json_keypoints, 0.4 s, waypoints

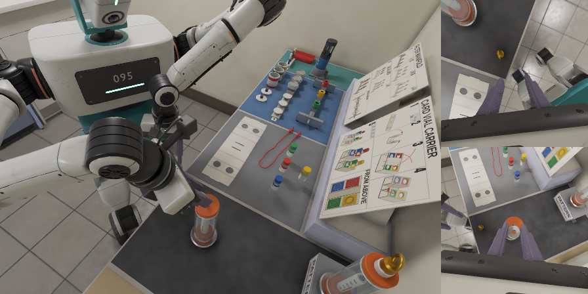R 492 40 1067, 0 50 -86, 100 0 0, 29. L 261 62 927, 0 0 -100, -53 -85 0, 50. Base. Camera 712 -101 1514, -53 42 -74, 54 84 10
{"right": {"points": [492.2, -19.8, 1170.5, 467.5, 40.5, 1066.8, 516.4, 40.4, 1066.6]}, "left": {"points": [260.9, 62.5, 1047.1, 242.5, 32.4, 927.2, 279.3, 91.6, 927.0]}, "base": [0.0, 0.0, 0.000]}

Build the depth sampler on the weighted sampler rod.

{"right": {"points": [492.8, 3.2, 1157.6, 473.3, 63.5, 1053.8, 512.4, 63.3, 1053.7]}, "left": {"points": [260.9, 62.8, 1047.1, 242.6, 32.7, 927.2, 279.3, 91.9, 926.9]}, "base": [-0.2, 0.0, 0.000]}
